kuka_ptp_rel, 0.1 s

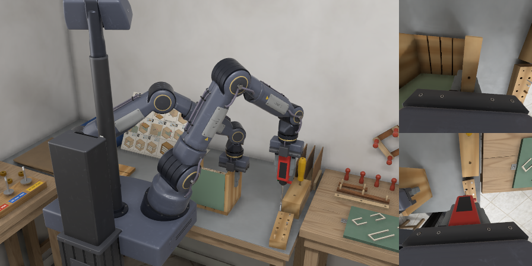R joints 19 13 -18 99 -15 57 -30, 354 -469 237, -2 0 -100, 1 -100 0, 42. L joints -60 79 -13 58 1 60 54, 383 -266 112, 1 1 -100, -1 -100 -1, 15. Torso joints 582. Base. Camera -960 -765 1019, 81 39 -43, 43 -90 0

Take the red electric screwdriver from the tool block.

R: GRIP(31.9)
L: PTP_REL {A1 0.30, A2 -0.49, A3 0.35, A4 -0.25, A5 0.23, A6 1.05, A7 -0.35}
L: GRIP(0.2)
